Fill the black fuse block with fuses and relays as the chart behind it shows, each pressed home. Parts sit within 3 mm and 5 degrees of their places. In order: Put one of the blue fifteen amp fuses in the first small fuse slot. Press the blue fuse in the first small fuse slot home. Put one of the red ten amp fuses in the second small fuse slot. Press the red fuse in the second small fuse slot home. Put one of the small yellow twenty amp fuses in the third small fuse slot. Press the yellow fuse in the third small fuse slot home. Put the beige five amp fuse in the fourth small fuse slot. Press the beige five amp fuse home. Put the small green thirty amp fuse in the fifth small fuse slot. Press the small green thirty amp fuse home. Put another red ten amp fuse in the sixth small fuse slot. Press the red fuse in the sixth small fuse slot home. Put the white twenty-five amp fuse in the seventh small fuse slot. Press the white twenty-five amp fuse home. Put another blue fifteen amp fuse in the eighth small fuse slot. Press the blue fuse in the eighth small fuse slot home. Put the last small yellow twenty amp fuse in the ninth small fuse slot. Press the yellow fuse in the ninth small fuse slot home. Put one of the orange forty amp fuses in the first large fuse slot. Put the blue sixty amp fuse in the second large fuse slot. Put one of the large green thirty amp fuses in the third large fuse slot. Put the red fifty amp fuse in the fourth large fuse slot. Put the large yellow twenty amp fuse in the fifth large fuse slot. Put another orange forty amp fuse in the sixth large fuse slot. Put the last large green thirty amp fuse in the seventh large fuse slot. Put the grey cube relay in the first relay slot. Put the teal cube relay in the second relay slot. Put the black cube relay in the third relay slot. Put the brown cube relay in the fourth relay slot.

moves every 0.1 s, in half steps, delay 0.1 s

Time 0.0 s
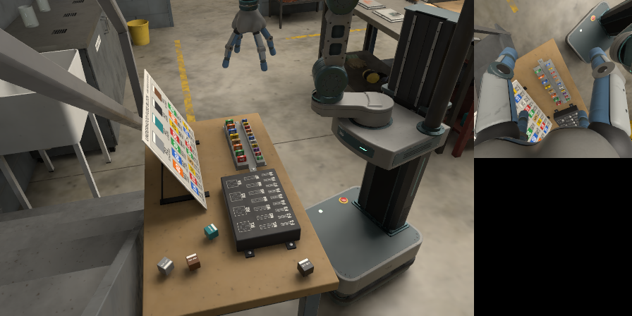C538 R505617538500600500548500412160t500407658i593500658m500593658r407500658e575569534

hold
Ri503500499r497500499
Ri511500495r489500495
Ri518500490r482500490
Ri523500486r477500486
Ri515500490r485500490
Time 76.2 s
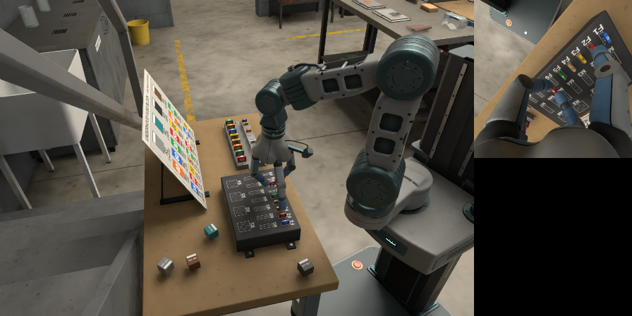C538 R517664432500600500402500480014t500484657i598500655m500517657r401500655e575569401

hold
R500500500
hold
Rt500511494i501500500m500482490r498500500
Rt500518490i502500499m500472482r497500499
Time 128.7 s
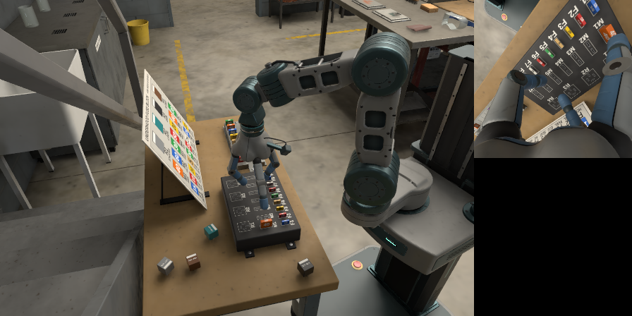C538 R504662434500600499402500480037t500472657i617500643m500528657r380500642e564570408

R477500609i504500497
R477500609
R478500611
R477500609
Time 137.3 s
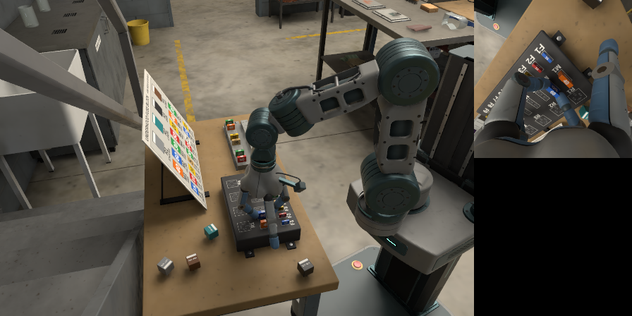C538 R509669408500600500402500480022t500480656i609500650m500521656r391500650e572570398

R500508500t500511495m500483492
R500504500t500501500m500501500
R500502500t500498500m500502500
R499498503t500496500m500503500
R496482512
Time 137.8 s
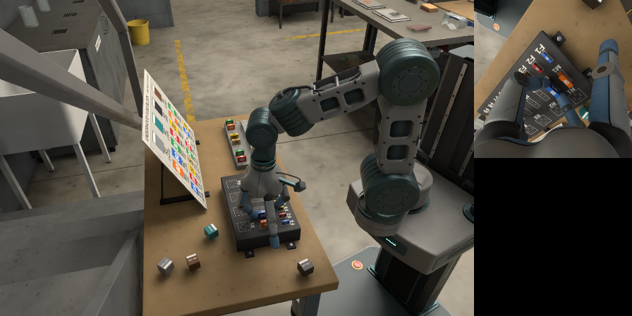C538 R509669408500600500402500480027t500478656i609500650m500524656r391500650e572570398

R493466529
R487468559t500498500i504500497m500501500r496500497
R481480587t500497501i507500495m500503501r493500495
R478492604t500497501i510500492m500503501
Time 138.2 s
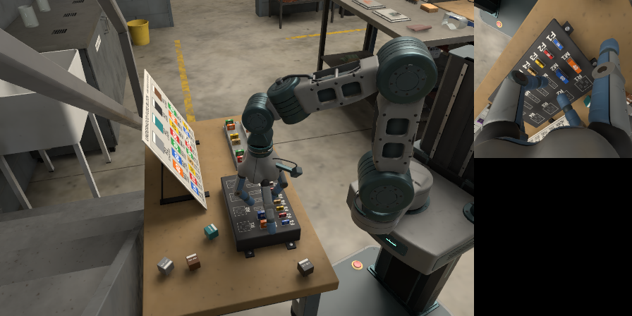C538 R507663417500600500402500480031t500474656i611500649m500525656r389500649e572569399

R478498607i509500492m500503501r494500495
R479500605500500500500t500498501i508500493r494500495
R479500605m500502501r494500495
R478500607500500500500i504500497r494500495
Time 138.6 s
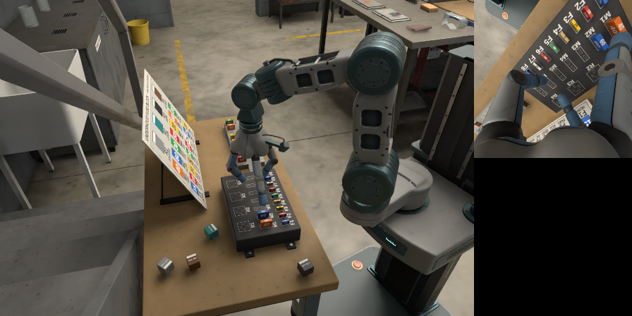C538 R503662437500600499402500480036t500472657i620500642m500528657r383500644e563570409

R478502607r495500495
R479502605
R478500604500502500500
R478504604
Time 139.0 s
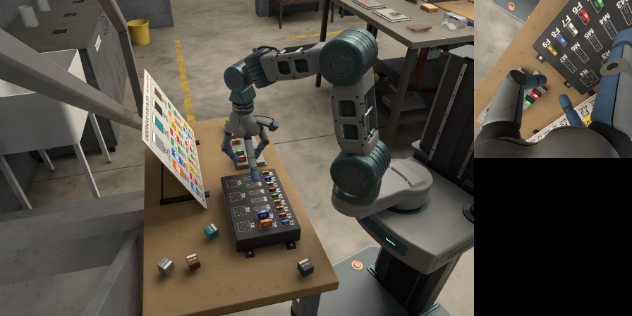C538 R499663460501600499402501480038t500471658i624500639m500529658r377500639e553572422

R479512601
R484526580
R489538556
R493540526
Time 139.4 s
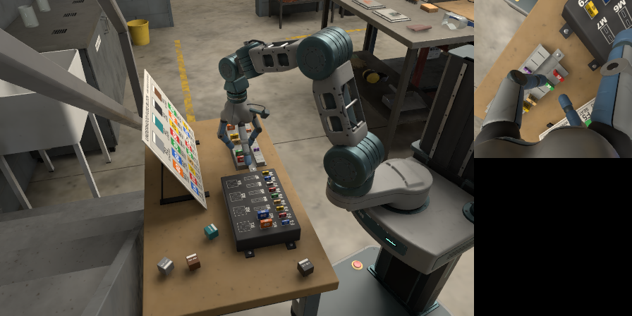C538 R495665481501600498402501480038t500471658i624500638m500529658r376500638e545575437

R497536507501500502500
R500530500
R502524499
R502514499
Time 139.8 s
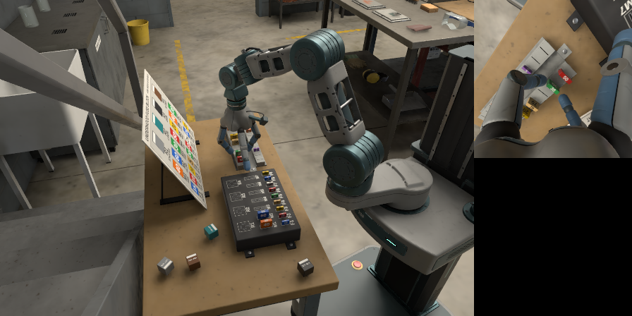C538 R494674484501600498402500480038t500471658i624500638m500529658r376500638e542578441

hold
hold
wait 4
Rt500505500m500495500
hold
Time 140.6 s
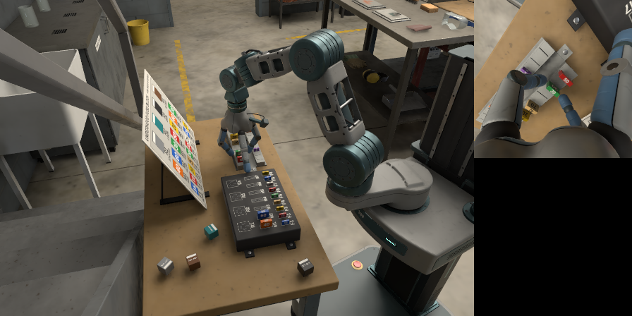C538 R494675484501600499402500480038t500471658i624500638m500529658r376500638e541578441

Rt500506500m500495500
Rt500503500
Rt500504498m500493497r501500500
Rt500509496i497500503m500485494r503500503
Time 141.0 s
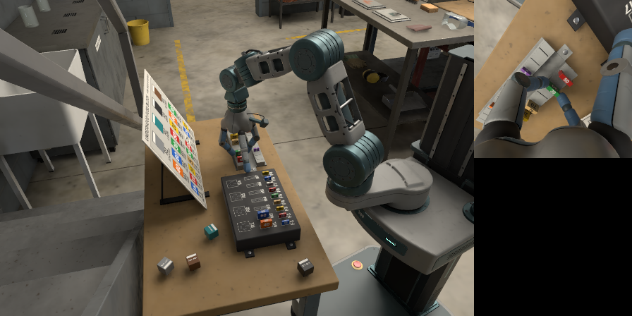C538 R494675484501600499402500480028t500477658i624500638m500524658r376500638e541578441

Rt500514493i493500506m500479489r507500506
Ri493500506m500480490
Ri493500506r507500505
Ri493500505r507500505
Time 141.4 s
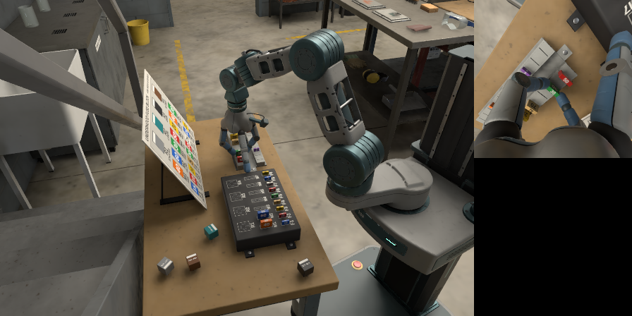C538 R494675484501600498402500480023t500479656i621500641m500521657r381500643e541578441

Ri493500505r507500505
Ri493500505r507500505
Ri493500505r507500505
R499492498t500519490i493500505m500471483r507500504
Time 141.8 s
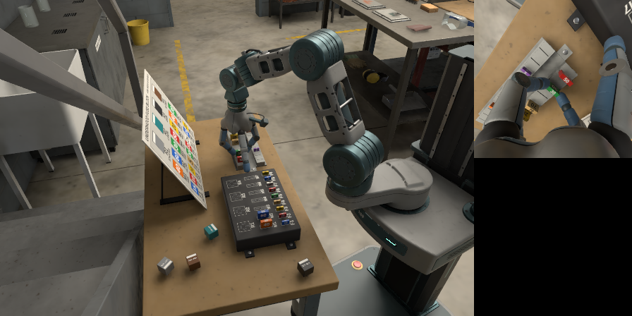C538 R494675484501600498402500480023t500479656i614500646m500521657r390500649e541578441

R500476500t500522488i493500505m500467479r507500504
R502456492i493500505m500466478
R505438475i494500504r507500504
R509442448i496500502r506500503
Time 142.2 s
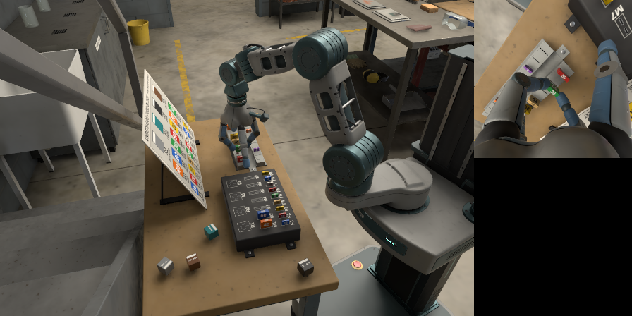C538 R494670484500600499402500480022t500480656i607500651m500521657r396500653e543577440

R516464420i500500499
R521486399i501500499
R523496391i497500501r502500501
R523498391i494500503
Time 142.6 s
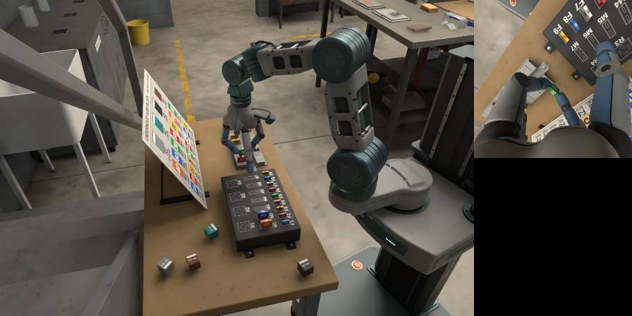C538 R498661465500600499402500480022t500480656i605500652m500521657r402500655e551572427

R522500393
R522500393i495500502
R521500392e541496439
R522500393
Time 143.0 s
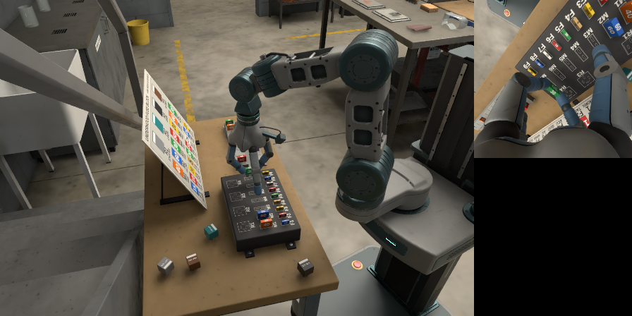C538 R502661442500600499402500480022t500480656i598500655m500521657r403500656e561570413

R522500393
R520502407
R515508425
R510512450
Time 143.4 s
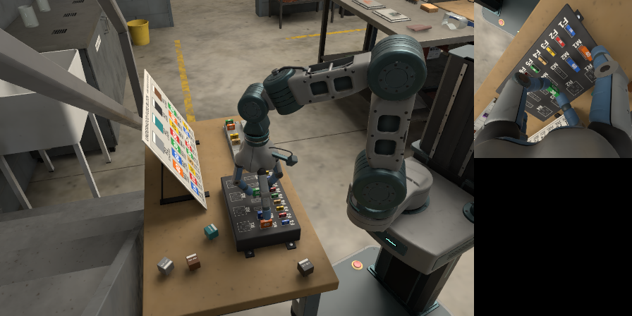C538 R506662422500600499402500480022t500480656i597500656m500521657r403500656e570569402

R504514478
R501510497
R500506500
hold
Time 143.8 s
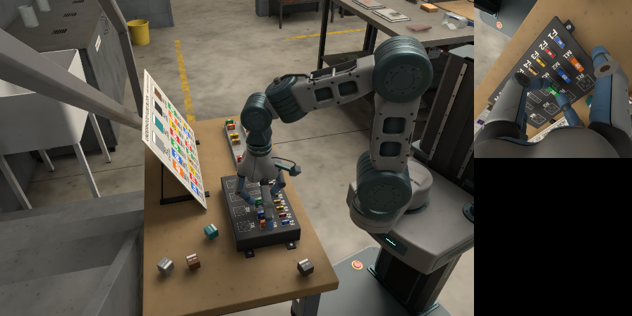C538 R508664416500600499402500480022t500480656i597500656m500521657r403500656e571569400

R500500500
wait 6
R500502500
R500508500
R500512500
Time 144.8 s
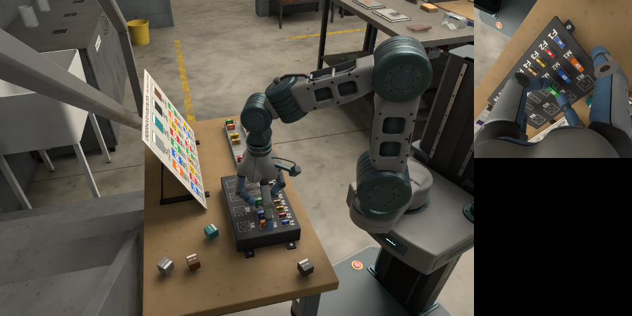C538 R508665416500600499402500480022t500480656i597500656m500521657r403500656e571569400

R500512500
R500514500
R500516500
R500518500
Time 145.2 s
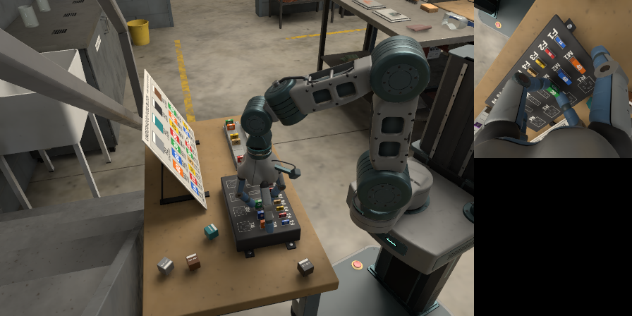C538 R508667416500600499402500480022t500480656i597500656m500521657r403500656e570570401

R500520500
R500522500
R500518500
hold
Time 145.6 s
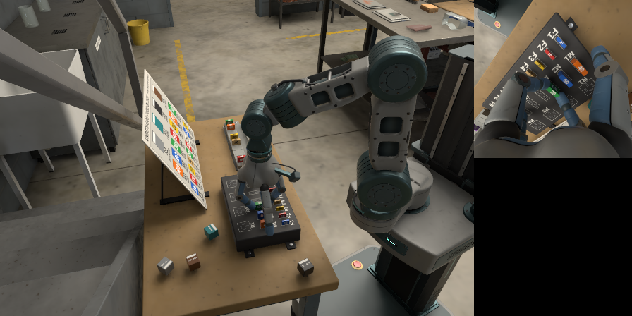C538 R508669416500600499402500480022t500479656i597500656m500521656r403500656e569570401

hold
R500508500t500511495m500482491
R500504500t500501500m500501500
R500502500t500498500m500502500
R501498502t500496500m500504500
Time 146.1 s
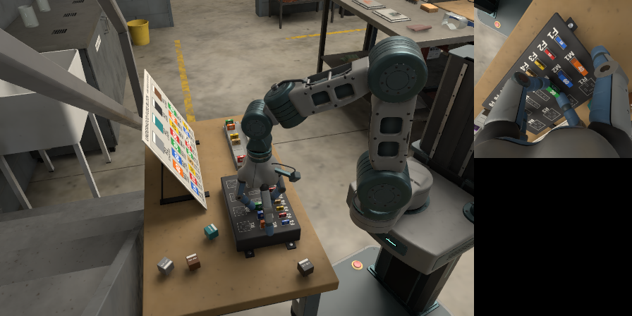C538 R508669416500600499402500480025t500478656i597500656m500522657r403500656e569570401

R498482511
R495468525t500497500i502500499m500502500r498500499
R487470557i508500496m500502500r492500496
R481480583t500498501i514500492m500503501r485500491
